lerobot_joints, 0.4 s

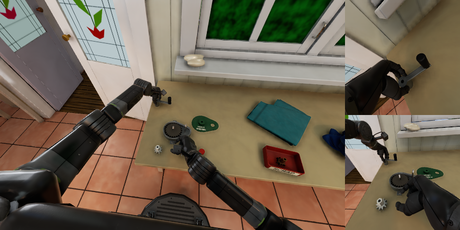R joints 8 20 -54 116 -12 -60 93, 361 36 75, 17 61 -77, 97 -25 1, 16, tips 15 25 124, 15 69 126, 7 43 74, -10 40 66, -22 39 59. L joints 56 13 -49 38 41 -44 9, 674 184 40, 0 0 -100, -98 17 0, 23, tips 17 -28 124, 25 -65 125, 5 -66 125, -10 -43 56, -22 -42 51. Torso joints 335. Base. Head 7 51. Camera 74 9 680, 61 8 -79, 12 -99 0
{"right_j1.pos": 8.4, "right_j2.pos": 20.4, "right_j3.pos": -54.5, "right_j4.pos": 116.1, "right_j5.pos": -12.4, "right_j6.pos": -60.0, "right_j7.pos": 92.7, "right_grip.pos": 16, "right_thumb_x.pos": 15.2, "right_thumb_y.pos": 25.2, "right_thumb_z.pos": 124.1, "right_index_x.pos": 15.1, "right_index_y.pos": 68.5, "right_index_z.pos": 125.7, "right_middle_x.pos": 6.7, "right_middle_y.pos": 43.3, "right_middle_z.pos": 73.8, "right_ring_x.pos": -9.7, "right_ring_y.pos": 40.1, "right_ring_z.pos": 65.9, "right_little_x.pos": -21.5, "right_little_y.pos": 39.4, "right_little_z.pos": 59.2, "left_j1.pos": 55.8, "left_j2.pos": 13.5, "left_j3.pos": -49.2, "left_j4.pos": 38.2, "left_j5.pos": 40.6, "left_j6.pos": -43.6, "left_j7.pos": 8.7, "left_grip.pos": 24, "left_thumb_x.pos": 16.8, "left_thumb_y.pos": -27.8, "left_thumb_z.pos": 124.1, "left_index_x.pos": 25.4, "left_index_y.pos": -65.3, "left_index_z.pos": 125.1, "left_middle_x.pos": 4.8, "left_middle_y.pos": -66.2, "left_middle_z.pos": 125.2, "left_ring_x.pos": -10.3, "left_ring_y.pos": -43.1, "left_ring_z.pos": 55.6, "left_little_x.pos": -21.9, "left_little_y.pos": -41.5, "left_little_z.pos": 51.0, "t1.pos": 334.6, "forward.pos": 0.0, "left.pos": 0.0, "turn_left.pos": 0.0, "pan.pos": 6.9, "tilt.pos": 50.9}

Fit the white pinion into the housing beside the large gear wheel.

{"right_j1.pos": 12.6, "right_j2.pos": 15.7, "right_j3.pos": -57.9, "right_j4.pos": 111.0, "right_j5.pos": -9.1, "right_j6.pos": -58.2, "right_j7.pos": 89.1, "right_grip.pos": 16, "right_thumb_x.pos": 14.9, "right_thumb_y.pos": 25.4, "right_thumb_z.pos": 124.1, "right_index_x.pos": 14.6, "right_index_y.pos": 68.0, "right_index_z.pos": 125.7, "right_middle_x.pos": 6.6, "right_middle_y.pos": 43.4, "right_middle_z.pos": 74.0, "right_ring_x.pos": -9.8, "right_ring_y.pos": 40.2, "right_ring_z.pos": 65.7, "right_little_x.pos": -21.1, "right_little_y.pos": 39.5, "right_little_z.pos": 58.3, "left_j1.pos": 55.9, "left_j2.pos": 13.4, "left_j3.pos": -49.2, "left_j4.pos": 38.0, "left_j5.pos": 40.6, "left_j6.pos": -43.6, "left_j7.pos": 8.6, "left_grip.pos": 8, "left_thumb_x.pos": 17.8, "left_thumb_y.pos": -55.8, "left_thumb_z.pos": 113.1, "left_index_x.pos": 22.8, "left_index_y.pos": -52.5, "left_index_z.pos": 121.1, "left_middle_x.pos": 4.9, "left_middle_y.pos": -52.2, "left_middle_z.pos": 119.9, "left_ring_x.pos": -10.4, "left_ring_y.pos": -43.3, "left_ring_z.pos": 55.1, "left_little_x.pos": -21.4, "left_little_y.pos": -41.3, "left_little_z.pos": 51.8, "t1.pos": 334.5, "forward.pos": 0.1, "left.pos": -0.1, "turn_left.pos": 0.0, "pan.pos": 6.8, "tilt.pos": 51.0}
